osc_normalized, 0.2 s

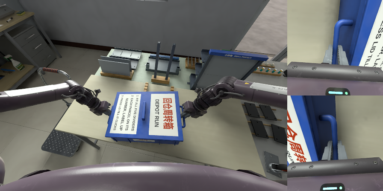R 419 -229 905, 0 34 -94, -5 -94 -34, 12. L 459 206 849, -4 -46 -89, -8 -88 46, 12. Base. Head 0 54. Camera 131 -1 1513, 58 0 -81, 0 -100 0

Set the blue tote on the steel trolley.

[0.000, 0.000, 0.000, 0.000, 0.000, 0.000, 1.00, -0.002, 0.007, 0.001, 0.000, 0.000, 0.000, 1.00, 0.000, 0.000, 0.000, 0.000, 0.000]
